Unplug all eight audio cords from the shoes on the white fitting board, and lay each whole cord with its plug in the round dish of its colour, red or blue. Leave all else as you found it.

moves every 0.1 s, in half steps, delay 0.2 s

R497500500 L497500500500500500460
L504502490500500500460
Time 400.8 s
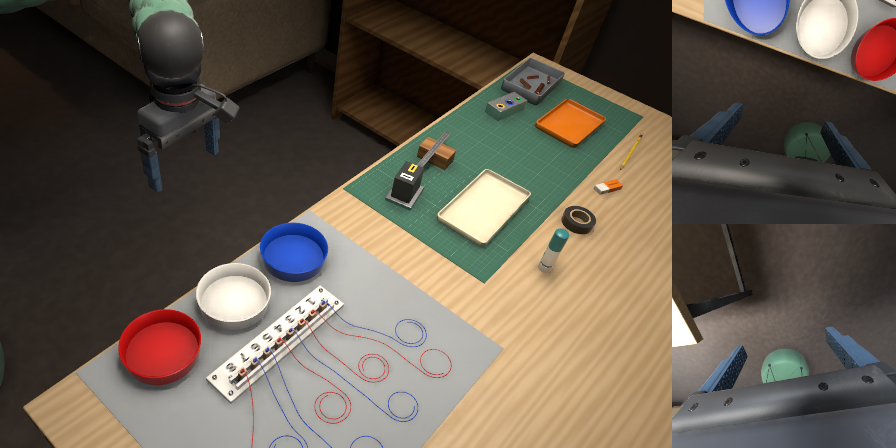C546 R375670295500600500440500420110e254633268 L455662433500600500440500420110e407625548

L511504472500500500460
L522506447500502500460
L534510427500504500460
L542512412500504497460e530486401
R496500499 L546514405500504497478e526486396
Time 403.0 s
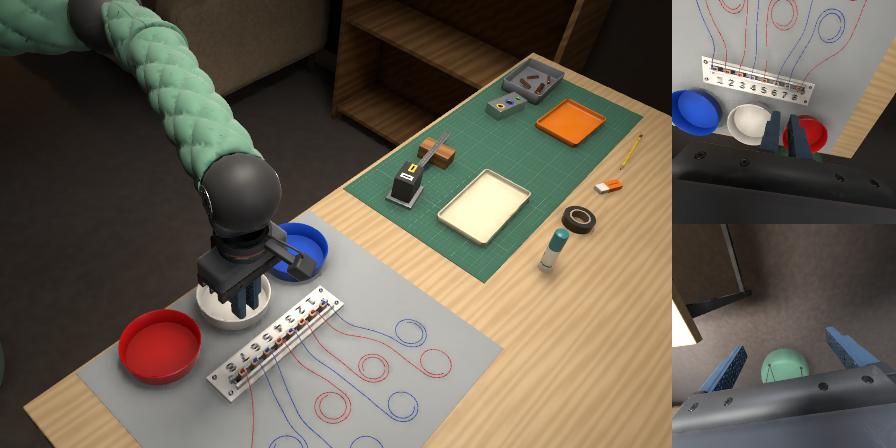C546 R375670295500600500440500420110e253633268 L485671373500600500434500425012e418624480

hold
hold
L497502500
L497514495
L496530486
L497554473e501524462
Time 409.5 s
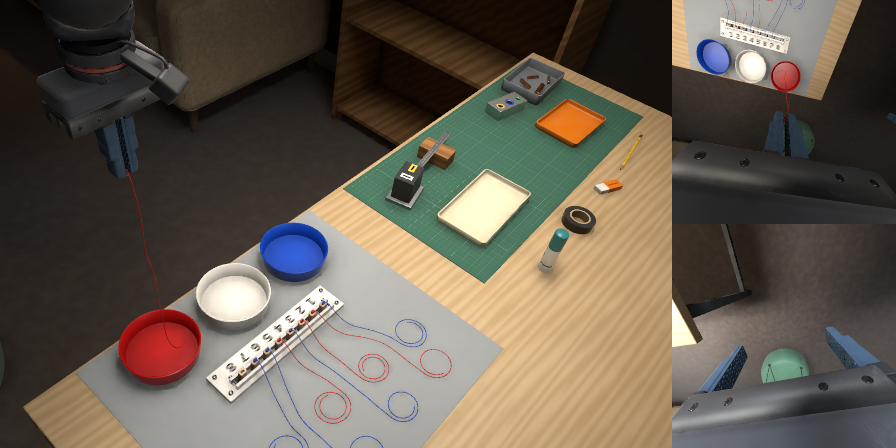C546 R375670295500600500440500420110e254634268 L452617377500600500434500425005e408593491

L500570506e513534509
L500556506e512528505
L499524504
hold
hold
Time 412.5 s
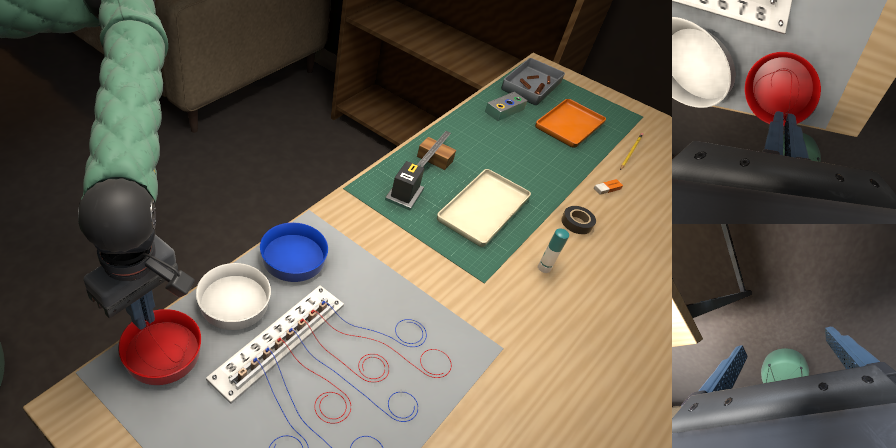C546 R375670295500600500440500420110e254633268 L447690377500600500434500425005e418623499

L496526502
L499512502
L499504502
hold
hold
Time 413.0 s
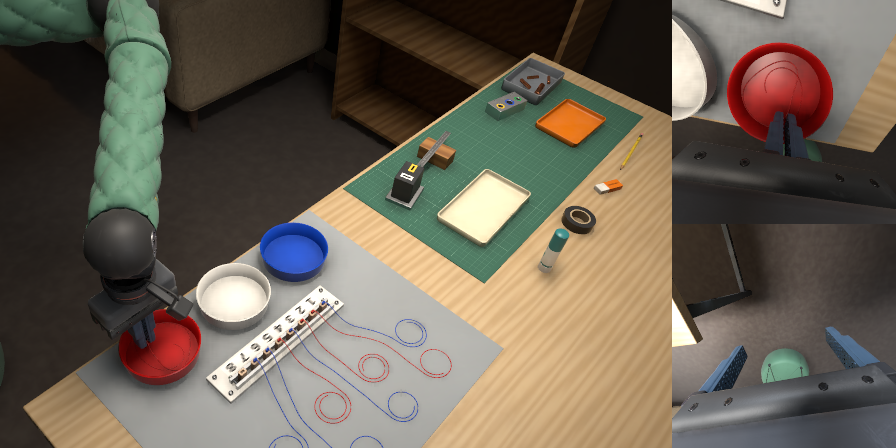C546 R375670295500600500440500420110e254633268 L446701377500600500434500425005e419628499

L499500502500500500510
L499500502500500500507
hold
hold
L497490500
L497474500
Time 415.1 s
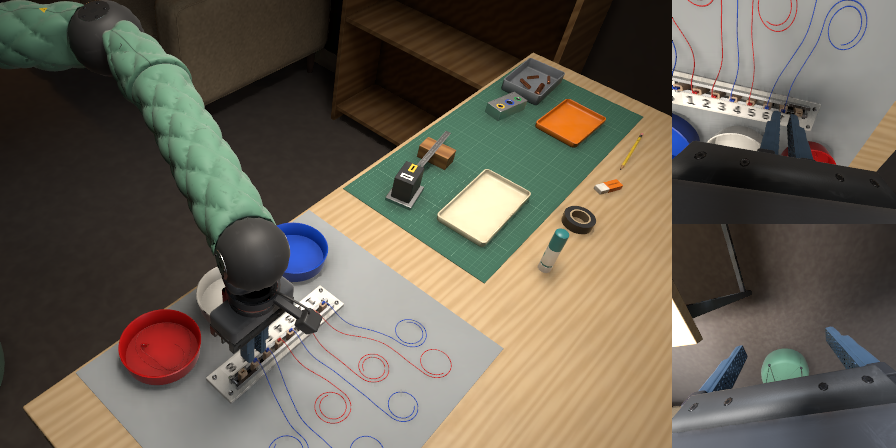C546 R375670295500600500440500420110e254633268 L488693369499600500434500425012e418630474

L499512502
hold
hold
hold
hold
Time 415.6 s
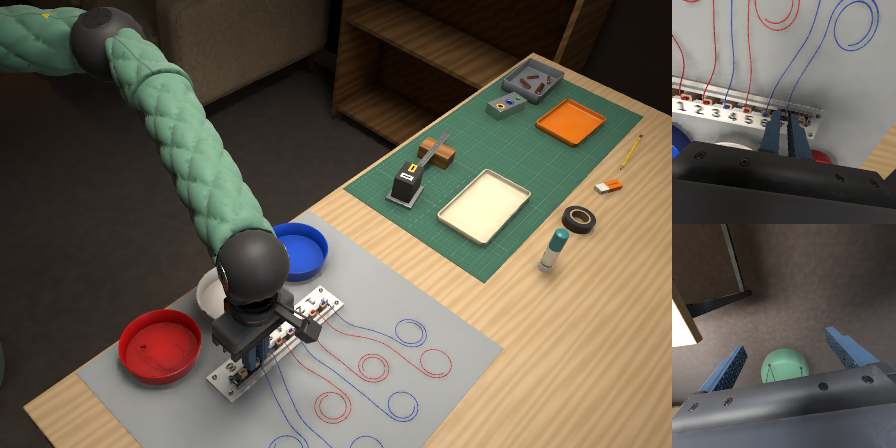C546 R375670295500600500440500420110e253633268 L488698369500600500434500425012e418633474

hold
hold
hold
hold
hold
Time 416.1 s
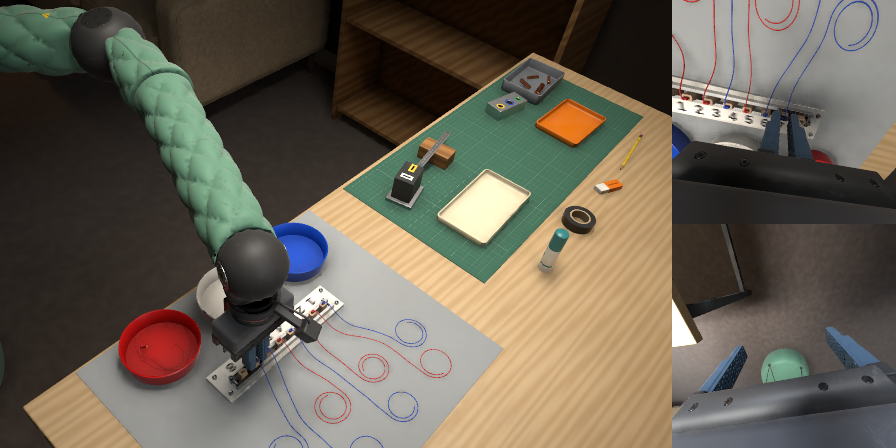C546 R375670295500600500440500420110e253633268 L488698369500600500434500425012e418633474

hold
hold
hold
hold
hold
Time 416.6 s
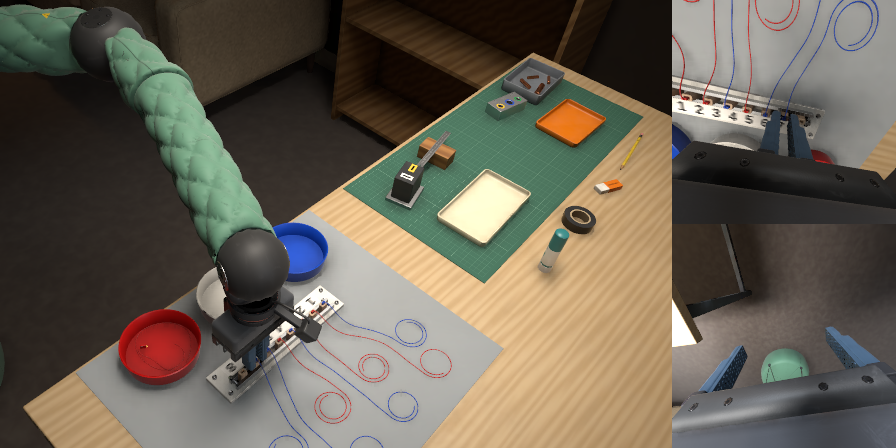C546 R375670295500600500440500420110e254633268 L488698369500600500434500425012e418633474

hold
hold
hold
hold
L499500502
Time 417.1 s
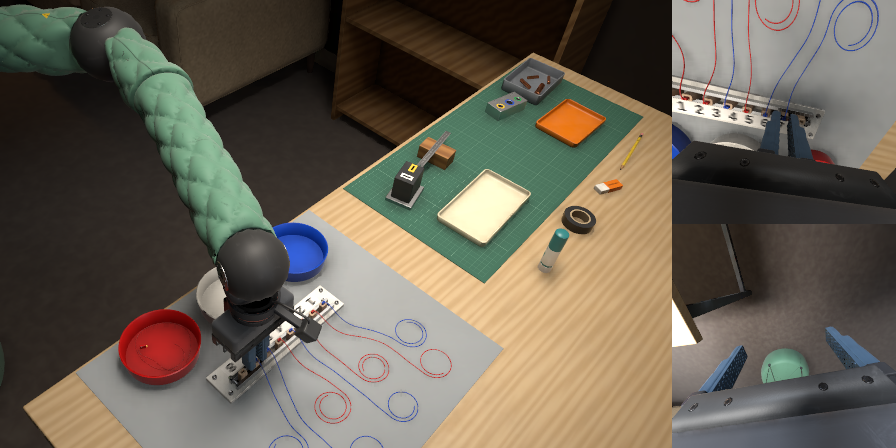C546 R375670295500600500440500420110e254633268 L488698369500600500434500425012e418633474

L499500502500500500488
hold
L499500502
hold
hold
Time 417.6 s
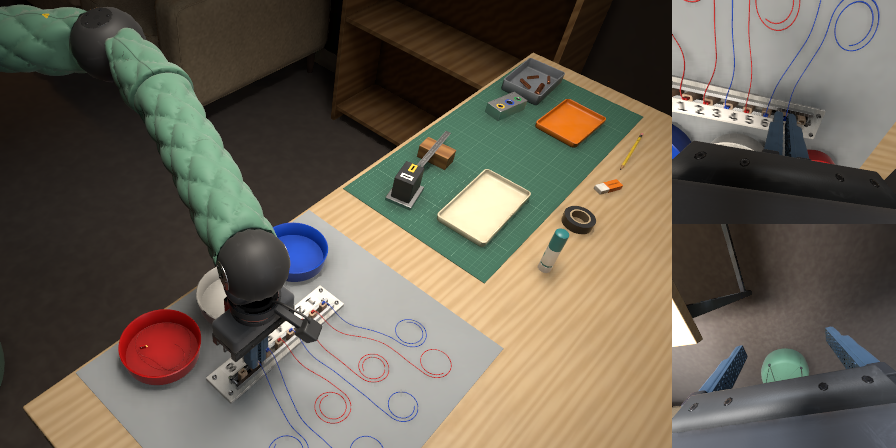C546 R375670295500600500440500420110e254633268 L488698369500600500434500425005e418633474

L499494502
L499486502
L499476502
L499462502
L499446502e495478485
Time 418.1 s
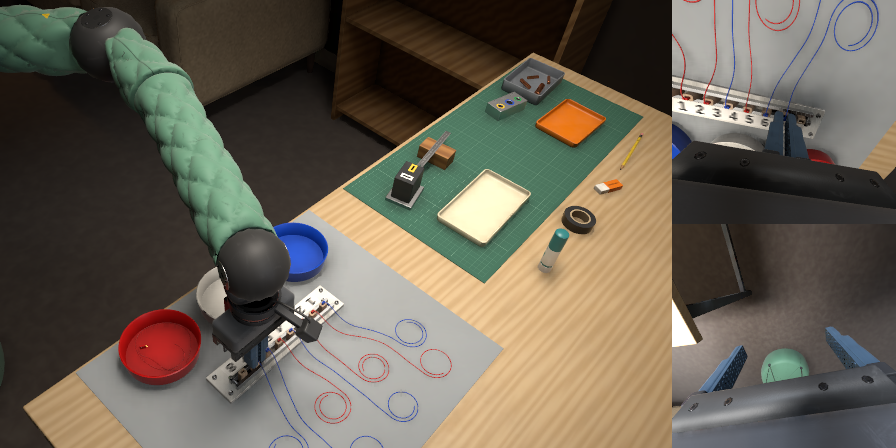C546 R375670295500600500440500420110e254634268 L488697369500600500434500425005e418633474

L499428502e493470483
L497410500e490464484
L497400500e489462480
L499394502e487460475
L499394502e485460471
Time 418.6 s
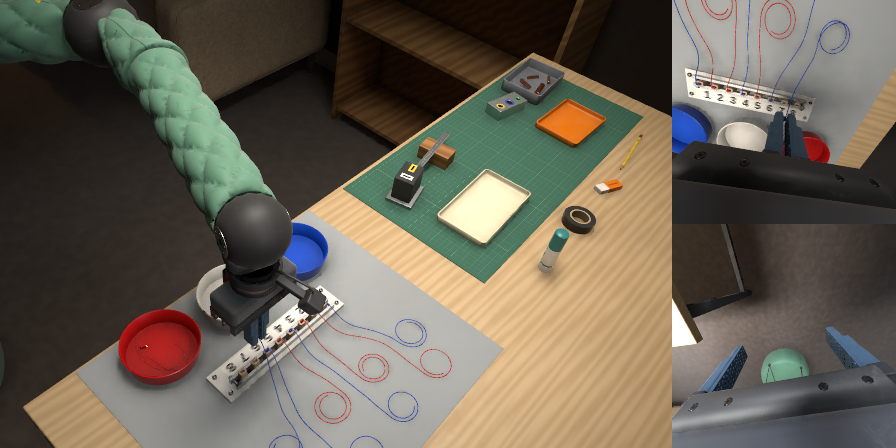C546 R375670295500600500440500420110e254633268 L488680369500600500434500425005e417625474

L497390500e483460467
L497394500e483462462
L497392500e480462462
L497394500e477462456
L499394504e474462454
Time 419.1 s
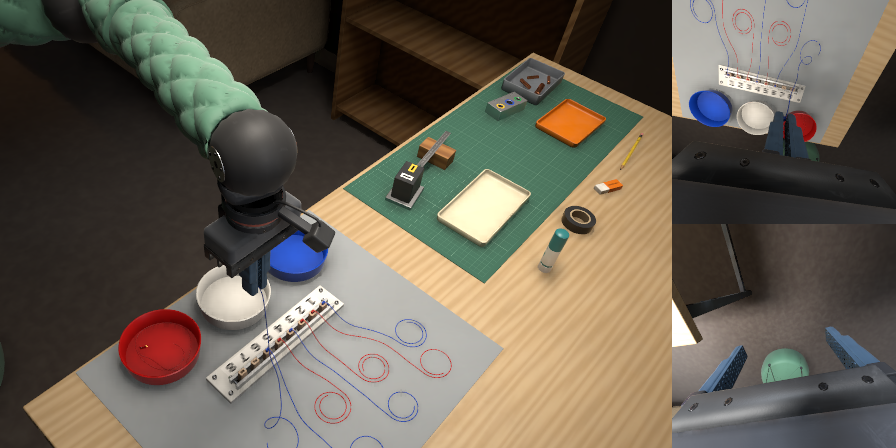C546 R375670295500600500440500420110e254633268 L489651369500600500434500425005e413612469

L499396510e474464454
L502398531e478464470
L504410551e485468495
L510426577e495474527
L511446594e502480552
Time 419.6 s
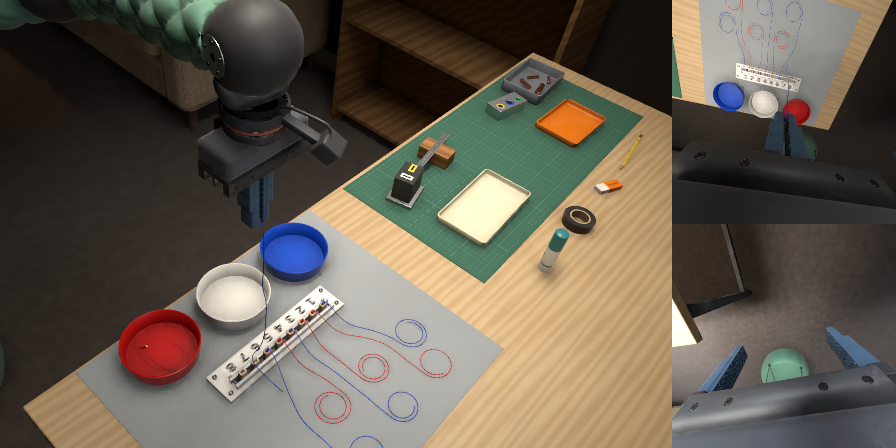C546 R375670295500600500440500420110e254634268 L489622371500600500434500425005e407600462

L515456602e505486562
L513462601e506490561
L512472603e506496566
L513484604e506502569
R499500502 L513492601e505506568
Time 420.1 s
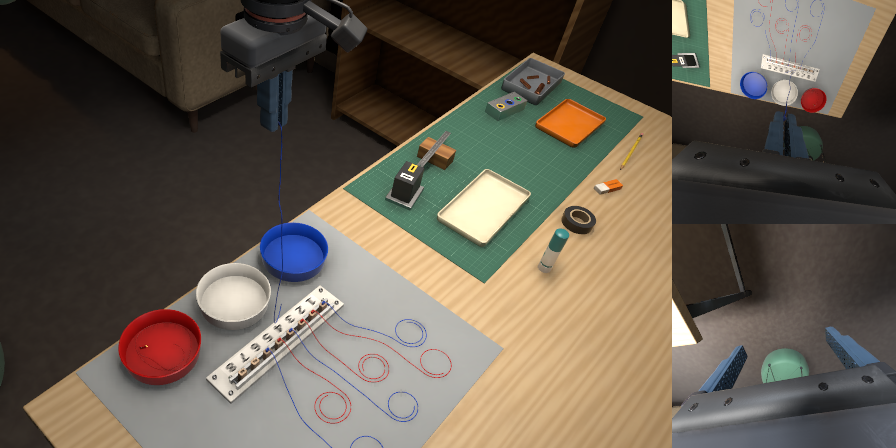C546 R375670295500600500440500420110e253633268 L492606395500600500434500425005e407593479

L512496600e505508568
L511498594e503510561
L509500582e502510549
L507502556
L501504535
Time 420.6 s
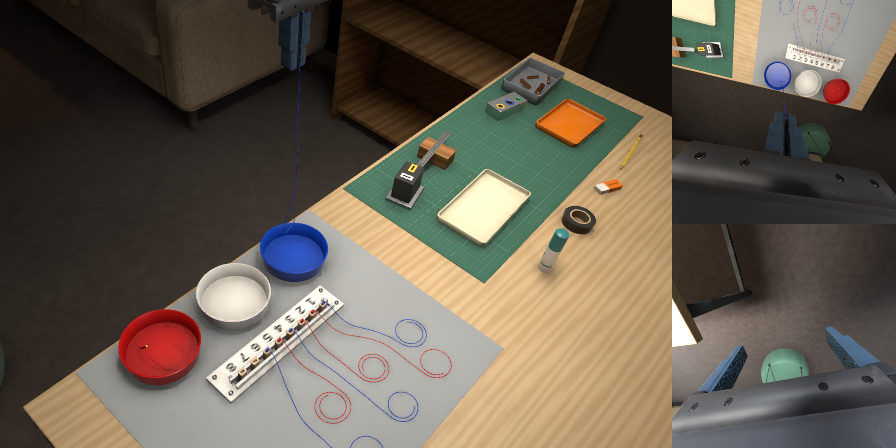C546 R375670295500600500440500420110e254633268 L496604423500600500434500425005e408594502

L494528510
L490556502
L490574496e510532525
L488574495e509530523
R497500500 L488568492e510530516
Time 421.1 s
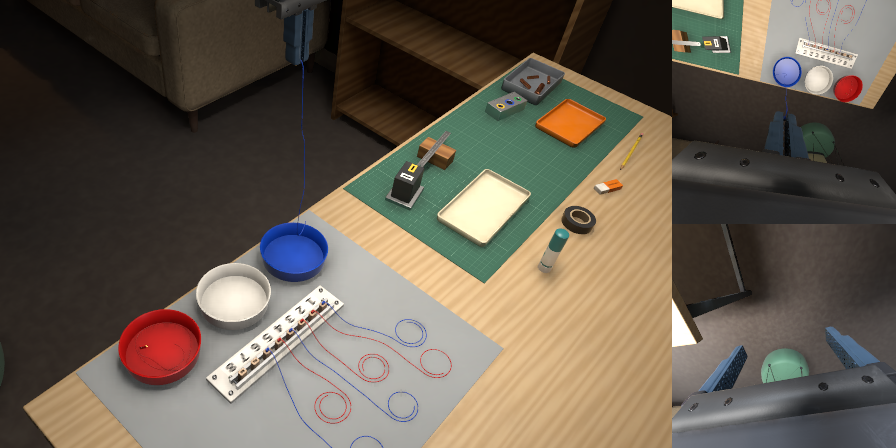C546 R375670295500600500440500420110e254634268 L497613431500600500434500425005e409600514

L490570494e509532513
L492572491
L494566492
L495538496
L496514499
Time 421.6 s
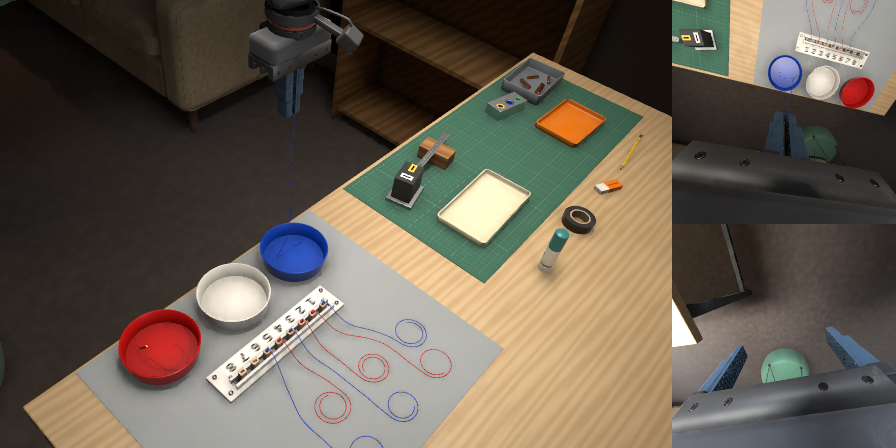C546 R375670295500600500440500420110e254634268 L495631429500600500434500425005e411606519

hold
hold
hold
hold
hold
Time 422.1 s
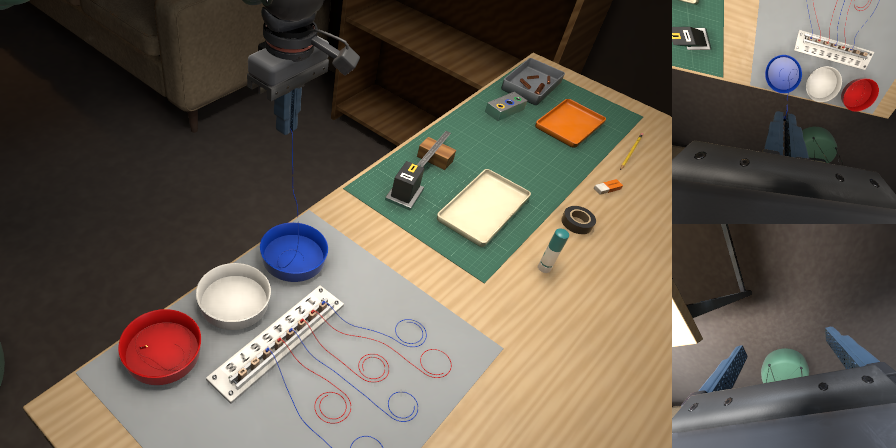C546 R375670295500600500440500420110e254634268 L495636429500600500434500425005e412609520

L497498497
hold
hold
hold
hold
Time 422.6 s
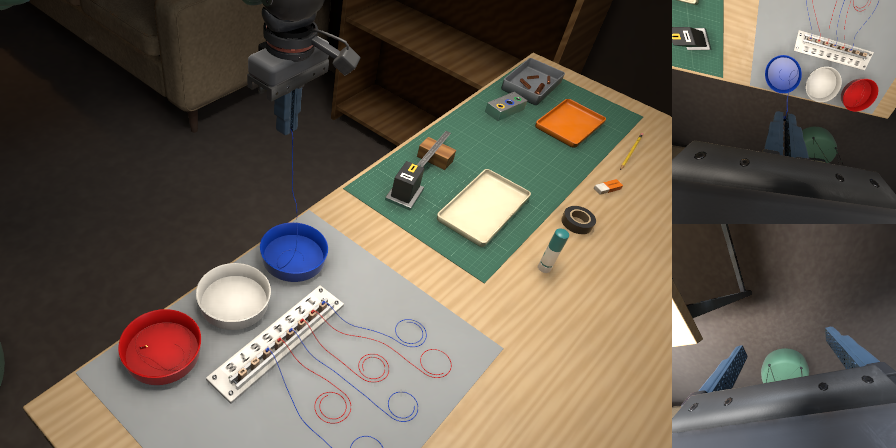C546 R375670295500600500440500420110e254634268 L495636428500600500434500425005e412609520

hold
hold
L496530499
L494560498e506522505
L497574497e507526504
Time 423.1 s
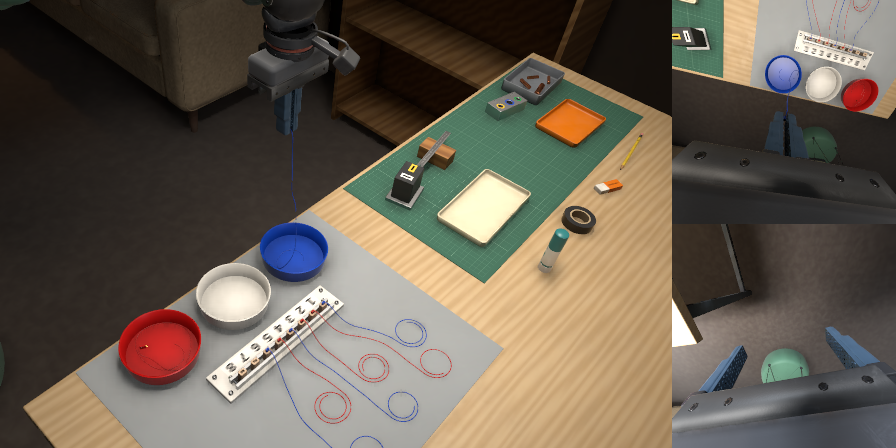C546 R375670295500600500440500420110e254634268 L495636428500600500434500425005e412609520

L498570496e507530504
L498568496e510528498
L498570496e507530501
L500570500e508530499
L500570503e507530501
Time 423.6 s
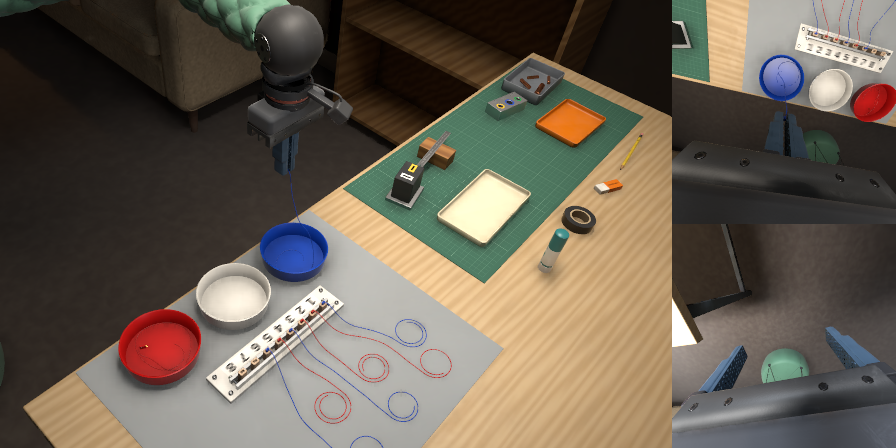C546 R375670295500600500440500420110e254633268 L494656427500600500434500425005e413615523

L500570503e508528497
L502568501
L500570503
L500570503
L502570504e507528495
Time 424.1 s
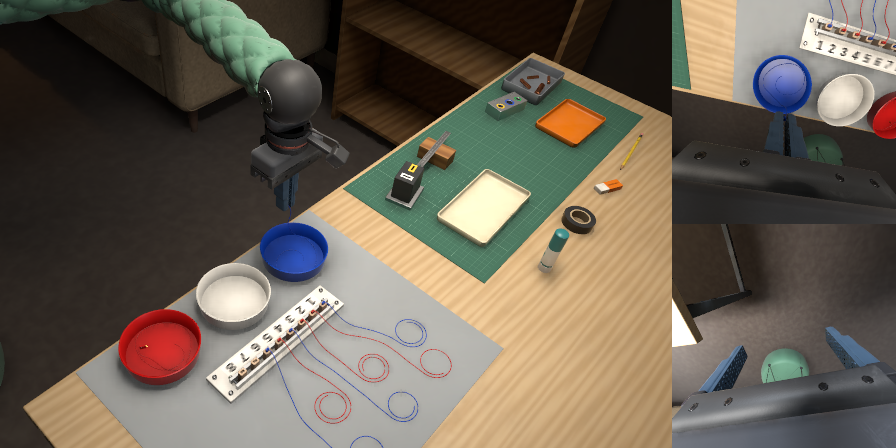C546 R375670295500600500440500420110e254634268 L495676428500600500434500425005e414623525

L502570504e505524494
L499570504e504528498
L496566507e505526497
L496548505
L496526502
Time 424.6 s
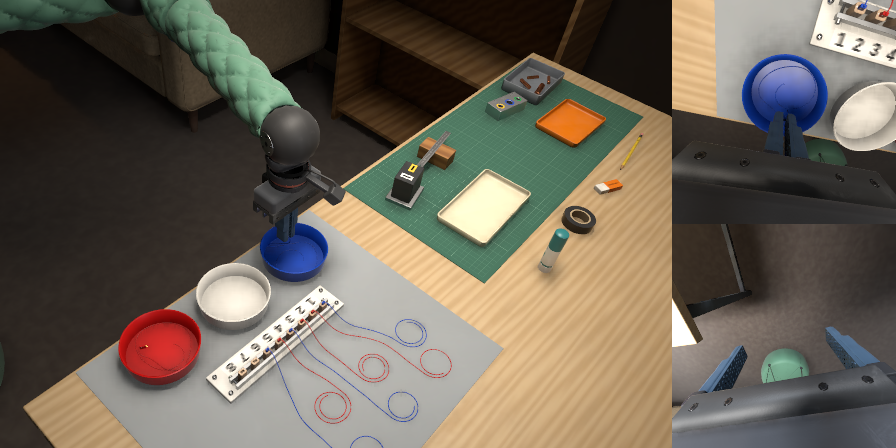C546 R375670295500600500440500420110e254634268 L496696429500600500434500425005e416630526

hold
L497502500
hold
hold
L497498500500500500510
L497498500500500500507
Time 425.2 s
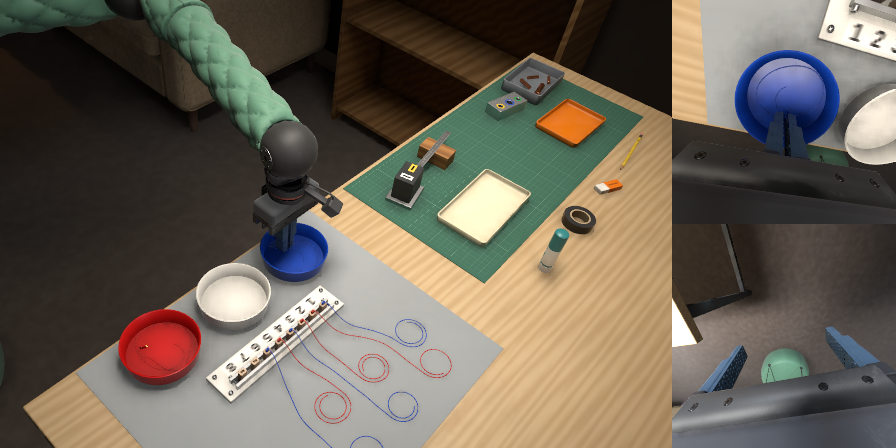C546 R375670295500600500440500420110e254634268 L496701429500600500434500425005e416633527

hold
hold
L497496500
L497482500
L498464499
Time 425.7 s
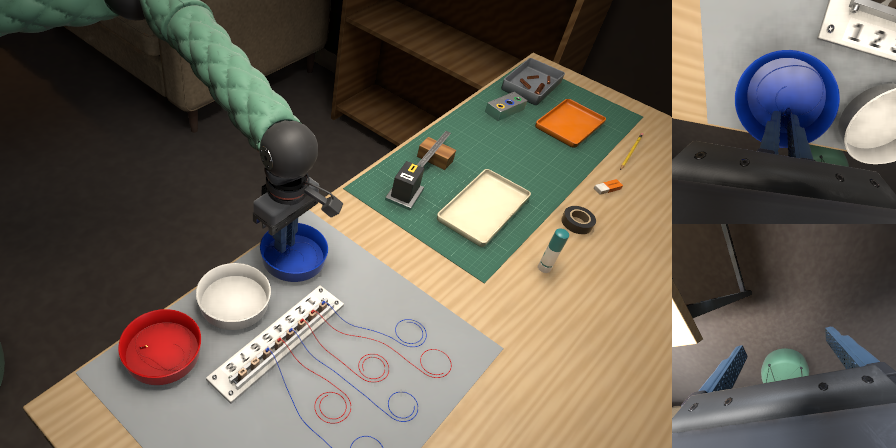C546 R375670295500600500440500420110e254634268 L496701429500600500434500425012e416633527

L497444485
L495436466
L493454438e510480440
L494484415e512486418
L491498400e514494404
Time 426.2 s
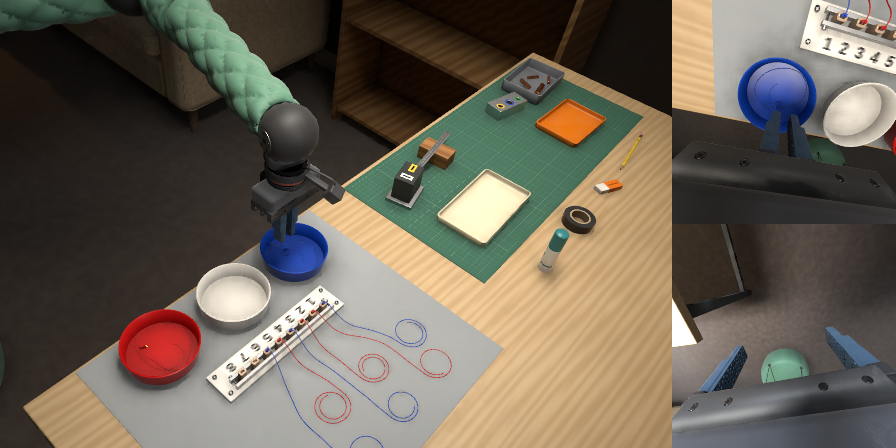C546 R375670295500600500440500420110e254634268 L495688422500600500434500425012e416628521

L491502400e511502404
L491500400e508502402
L491502403e506506402
L490502401e503510399
L490504401e498512398
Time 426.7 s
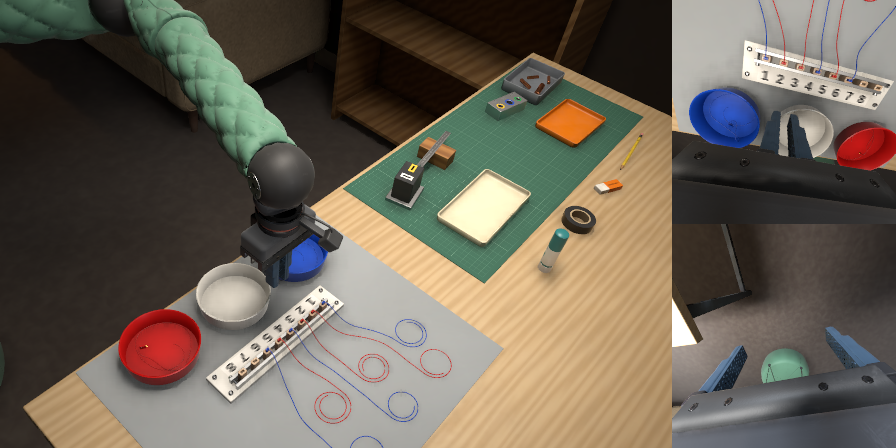C546 R375670295500600500440500420110e254634268 L494688398500600500434500425012e419627501

L493510417e496512407
L494518431
L496524459
L497528485
L498528496
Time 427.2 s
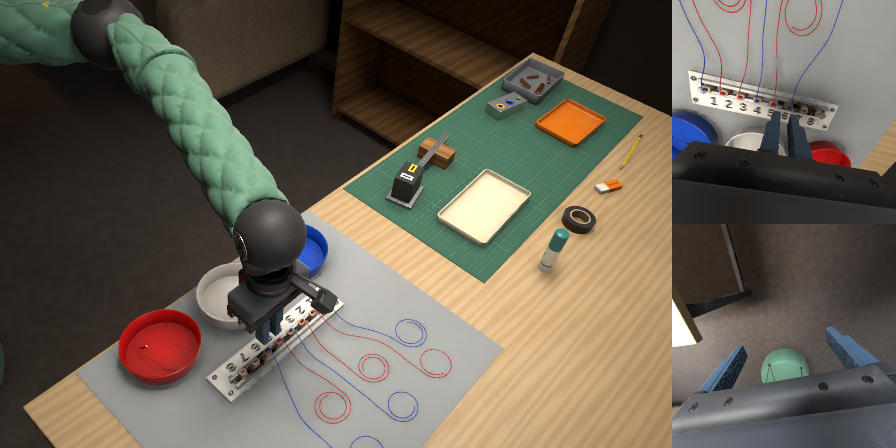C546 R375670295500600500440500420110e254634268 L492692374499600500434500425012e418629478

R499500502 L497524500
L497514500
R499500502 L499506502
hold
hold
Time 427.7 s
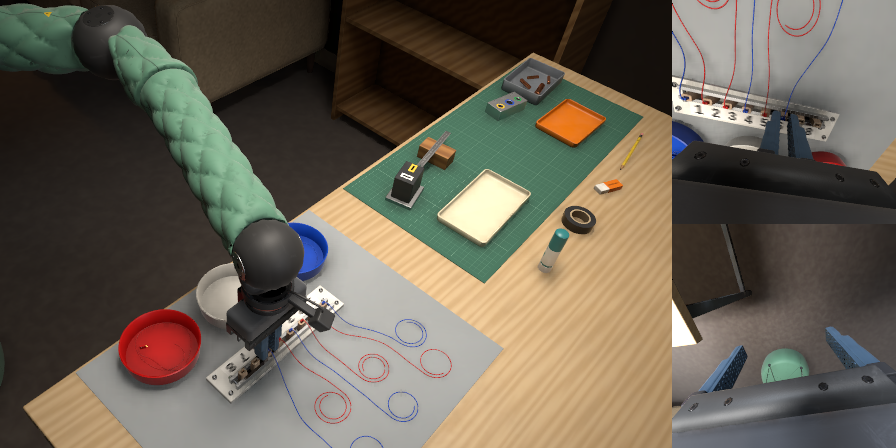C546 R375670295500600500440500420110e253634268 L492698373500600500434500425012e419633476

L497498500
hold
hold
L500500503
L500500503500500500488
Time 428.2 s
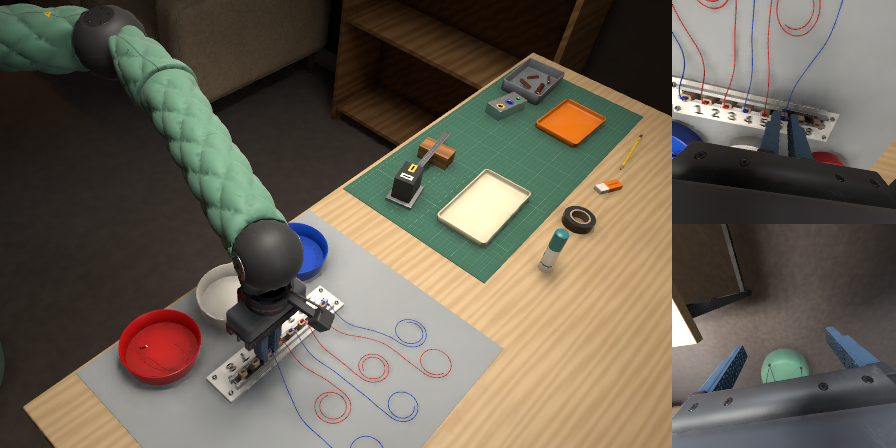C546 R375670295500600500440500420110e254634268 L492698373500600500434500425012e419633476

hold
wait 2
L499498502
L499492502
L499486502
L499474502
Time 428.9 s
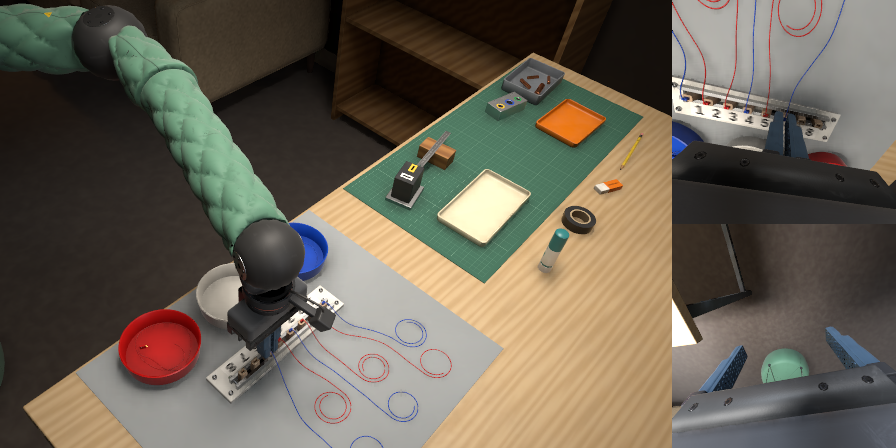C546 R375670295500600500440500420110e254634268 L493698373500600500434500425005e419633476

L499462502e496484486
L497448500e493476486
L497430500e492476488
L499410502e490468484
L497400503e489462480
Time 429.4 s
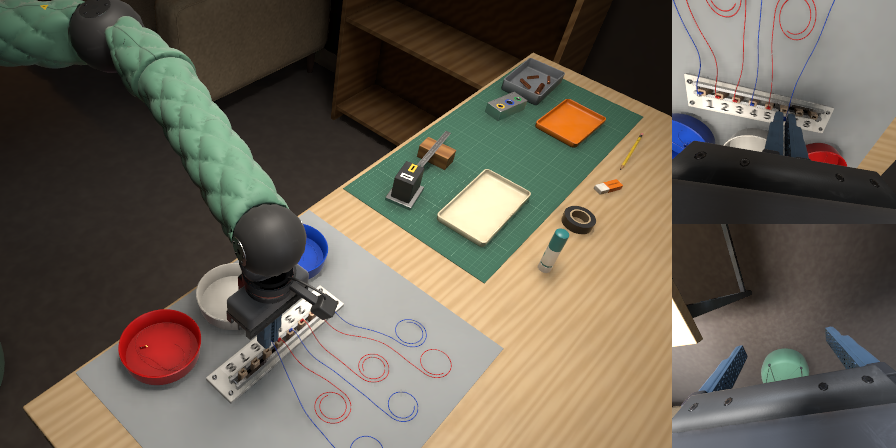C546 R375670295500600500440500420110e254633268 L493689373500600500434500425005e418629476

L497394500e487460475
L499394502e485464474
L499396502e483460467
L497394500
L497390500
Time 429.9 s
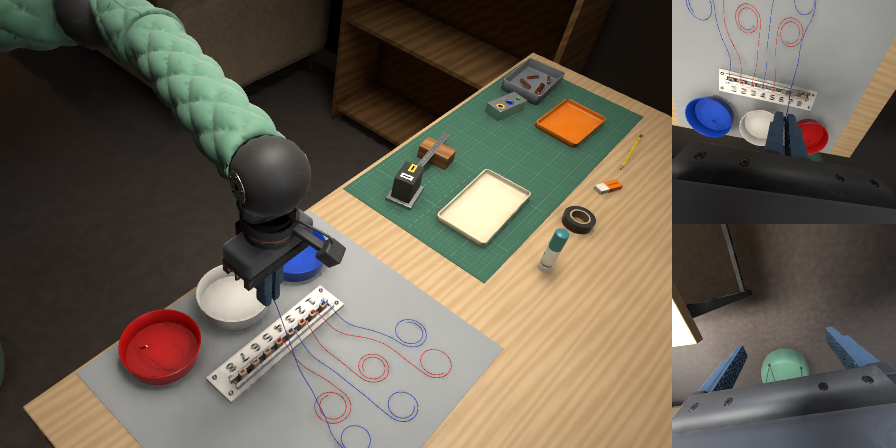C546 R375670295500600500440500420110e253633268 L493662374500600500434500425005e415617473

L497394503
L497396503e474460451
L499394510e472458450
L501398527e476464466
L503404548e482466484
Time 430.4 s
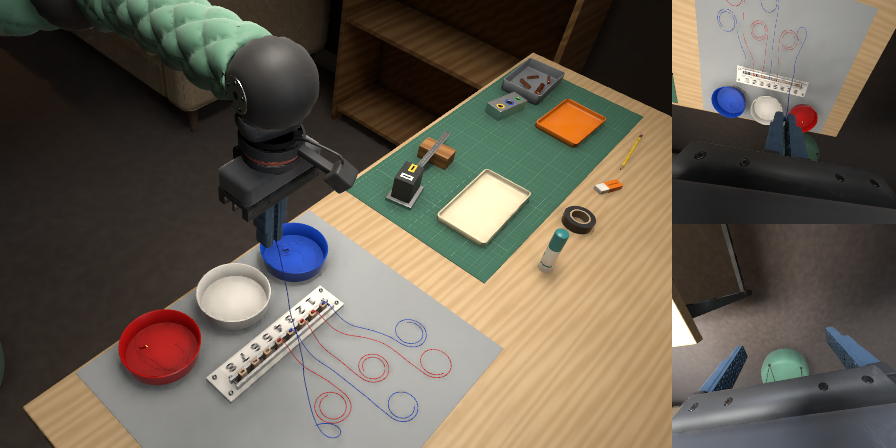C546 R375670295500600500440500420110e254633268 L493630374500600500434500425005e408602464

L506420569e490474512
L509438584e497478534
L511452594
L510464596
L510480596
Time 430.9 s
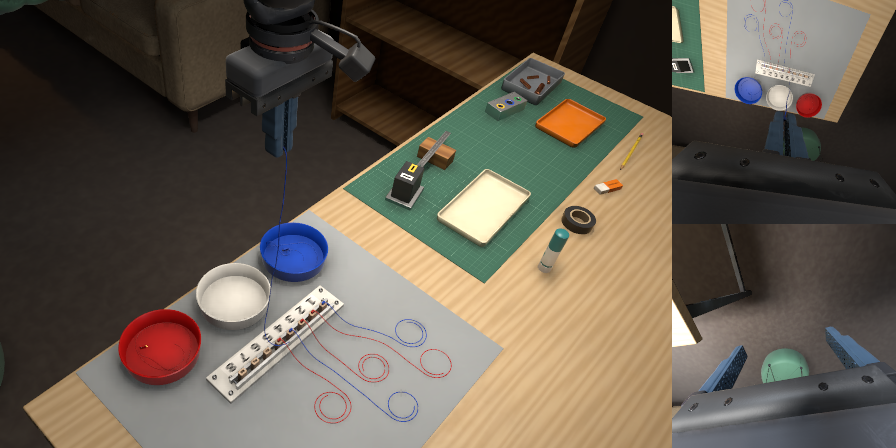C546 R375670295500600500440500420110e253634268 L494609388500600500434500425005e406595469

L508492594e508502570
L509498590e503504566
L509498590e503508564
L507502577e504508551
L506500561
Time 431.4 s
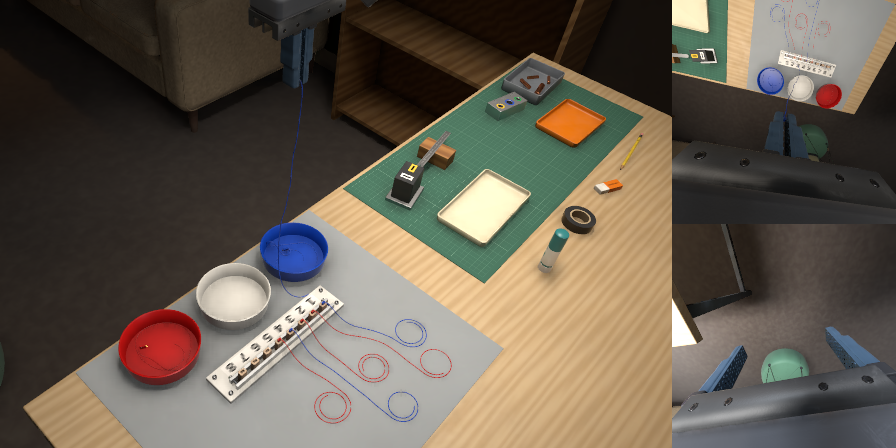C546 R375670295500600500440500420110e254634268 L498604413500600500434500425005e408593491

L501500535
L498504514
L498530506
L499558507
L499572507e510532525
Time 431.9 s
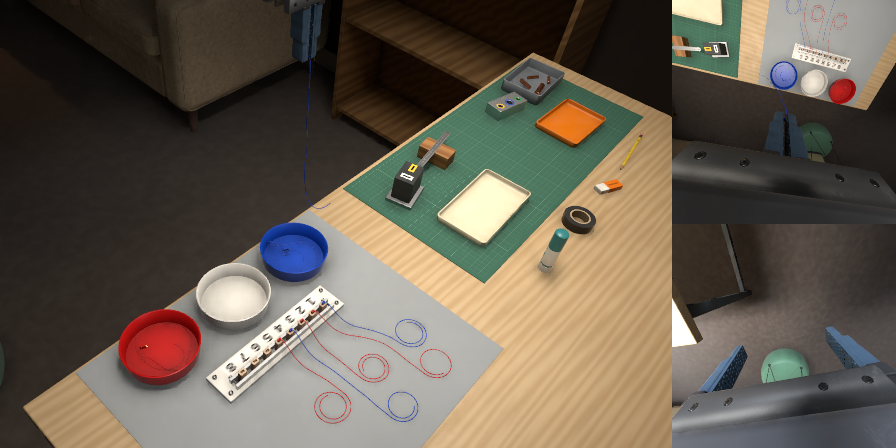C546 R375670295500600500440500420110e254633268 L499604427500600500434500425005e408594502

L499570504
L499568504
L499572504
L499572507e509532521
L498564506e508528515
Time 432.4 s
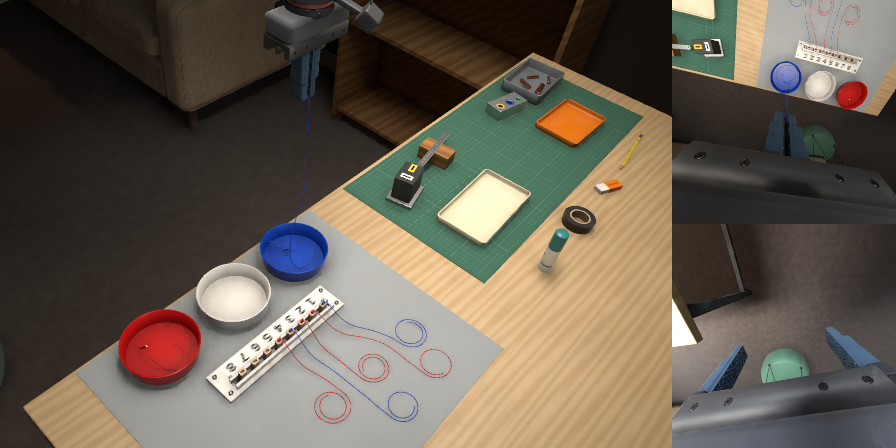C546 R375670295500600500440500420110e254634268 L500622428500600500434500425005e411602511

L497538503e505518504
L497512500
L497498500
hold
hold
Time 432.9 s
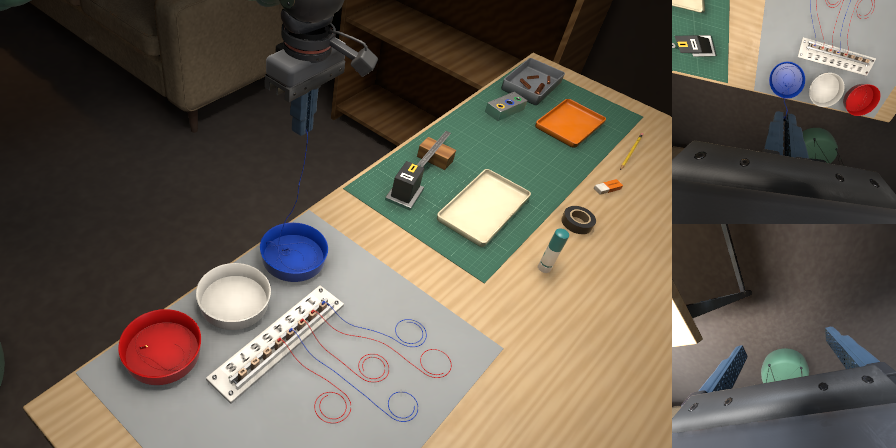C546 R375670295500600500440500420110e254634268 L500636429500600500434500425005e412608516

hold
hold
hold
hold
hold
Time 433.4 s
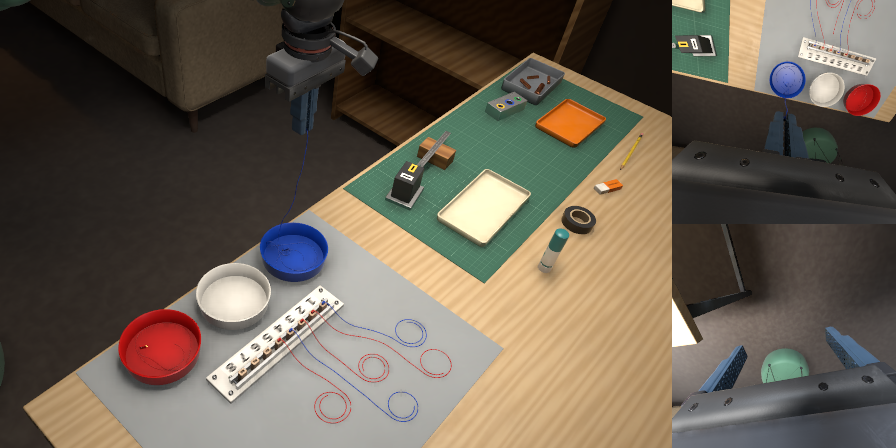C546 R375670295500600500440500420110e254634268 L500636429500600500434500425005e412608516

hold
hold
hold
L497504500
L495530503
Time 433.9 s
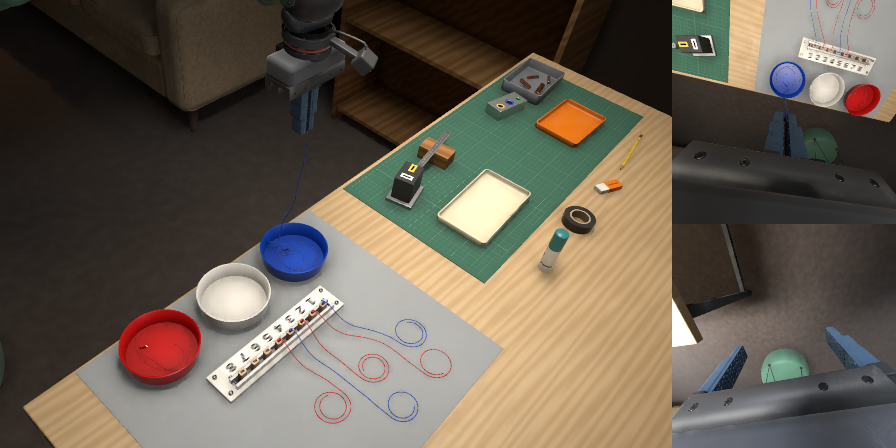C546 R375670295500600500440500420110e254634268 L500636429500600500434500425005e412608516

L492558506
L492572506
L492570501e505528512
L490568499e505524510
L490568499e505530510
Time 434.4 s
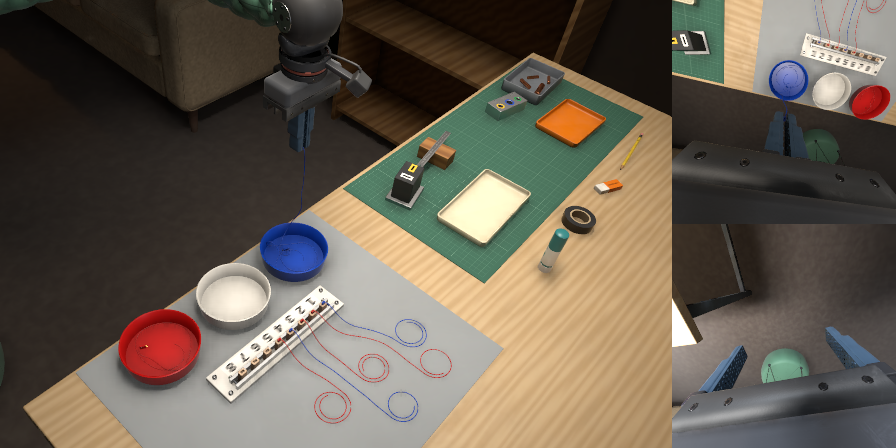C546 R375670295500600500440500420110e254634268 L499647430500600500434500425005e413613520

L490570496e506530505
L487570494e506526502
L487570494
L487568494
L488570495
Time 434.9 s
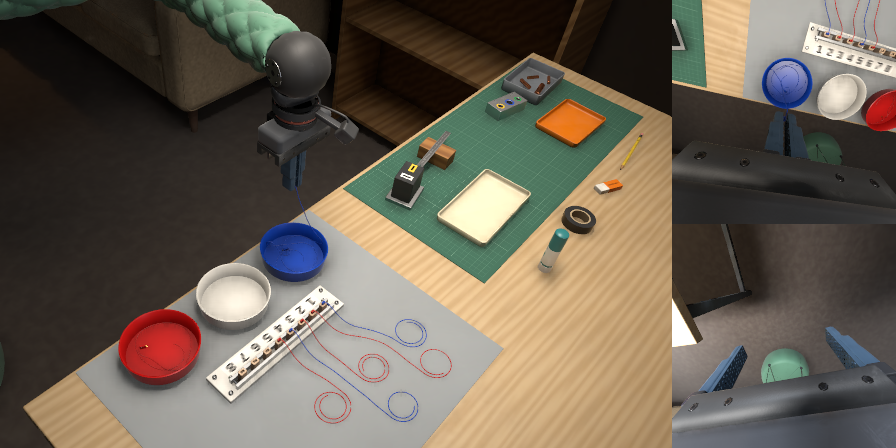C546 R375670295500600500440500420110e254634268 L497668429500600500434500425005e414621524

L490570496e506528500
L490570496e505524497
L490570496e504526498
L489570498e504528498
L489564498e504522495
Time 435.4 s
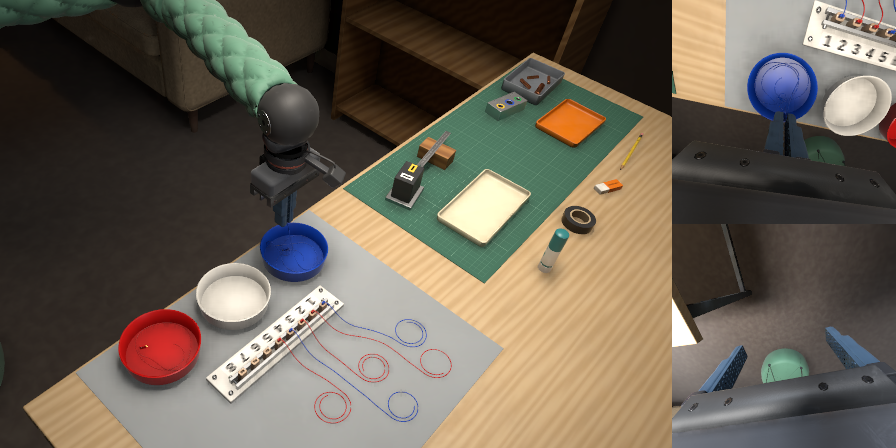C546 R375670295500600500440500420110e254634268 L495688428500600500434500425005e415628526

L490548499
L494524500
hold
L496500499
hold
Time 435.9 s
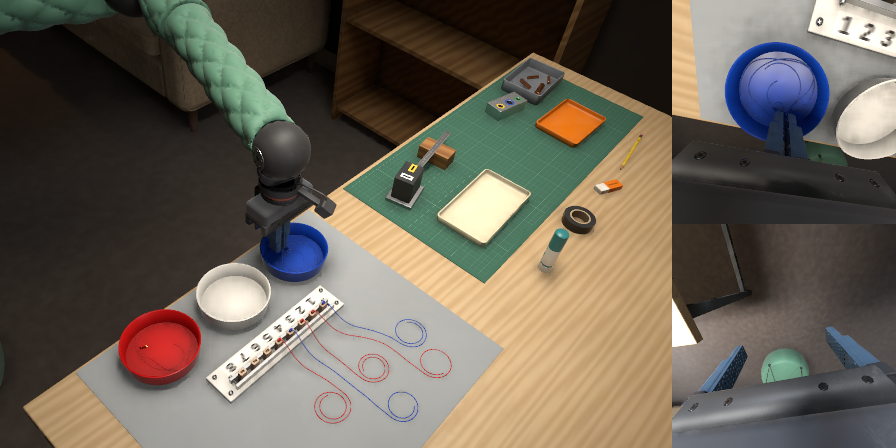C546 R375670295500600500440500420110e254634268 L493700428500600500434500425005e416632527

hold
L500500500500500500510
L500500500500500500507
L497498500
hold
